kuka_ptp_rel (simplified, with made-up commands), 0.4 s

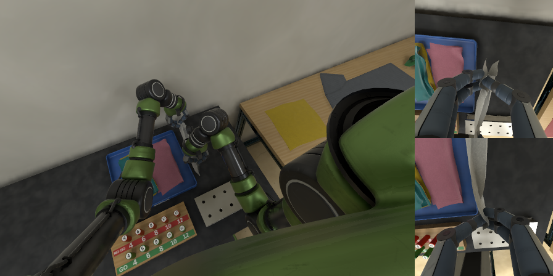R joints -5 -6 127 43 -110 114, 393 -128 154, 0 0 -100, -1 -100 0, 0, tips 0 -4 141, 12 7 144, -12 5 143. L joints -29 34 72 35 -85 121, 591 -130 154, 0 0 -100, -1 -100 0, 0, tips 0 5 142, 12 -8 144, -12 -7 144. Torso joints 732. Base. Camera 95 -34 861, 45 -22 -86, -43 -90 0

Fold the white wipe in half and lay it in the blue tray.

R: PTP_REL {A1 0.45, A2 -0.01, A3 -0.08, A4 0.22, A5 -0.16, A6 -0.32}
R: GRIP(0.1)
L: PTP_REL {A1 -0.20, A2 0.24, A3 -0.45, A4 -0.15, A5 0.21, A6 0.05}
SET_base({forward 0.0, left 0.5, turn_left 0.02})
